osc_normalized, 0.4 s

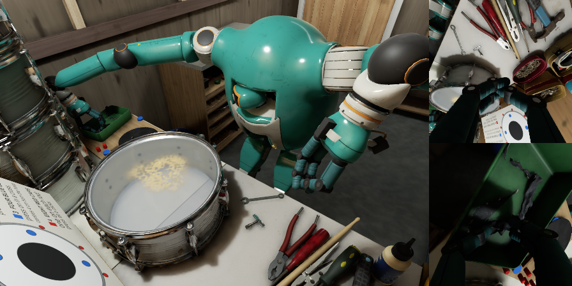R 444 -613 792, -26 21 -94, -75 57 34, 28, tips 0 -23 146, 12 22 146, -12 22 147. L 410 291 1028, 31 -26 -91, 74 67 6, 0, tips 0 -1 139, 12 7 141, -12 1 145. Base. Camera 718 377 1378, -55 -54 -64, -66 75 -7

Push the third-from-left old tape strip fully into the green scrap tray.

[0.015, 0.006, -0.007, 0.001, 0.008, -0.002, 0.56, 0.000, -0.004, -0.007, 0.000, 0.000, 0.000, 0.000, 0.000, 0.000, 0.000, 0.000, 0.000, 0.000, 0.000, 0.000, 1.00, 0.000, 0.000, 0.000, 0.000, 0.000, 0.000, 0.000, 0.000, 0.000, 0.000, 0.000, 0.000]
